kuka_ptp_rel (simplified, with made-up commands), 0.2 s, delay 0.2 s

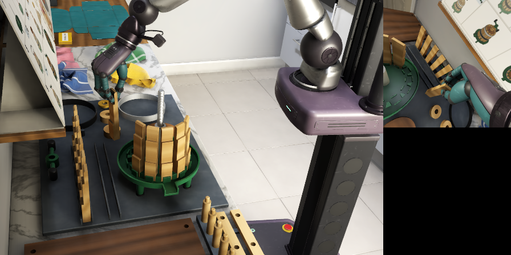R joints -5 35 -6 87 40 33 -62, 644 71 195, -2 -4 -100, 84 54 -3, 3, tips 15 33 124, 23 52 125, 4 50 126, -9 41 58, -20 38 54. Torso joints 751. Base. Camera 630 1134 791, -16 -83 -54, -99 14 7

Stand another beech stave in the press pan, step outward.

PTP_REL {A1 2.45, A2 -0.22, A3 3.50, A4 -1.68, A5 -2.82, A6 8.51, A7 -10.25}
GRIP(0.0)
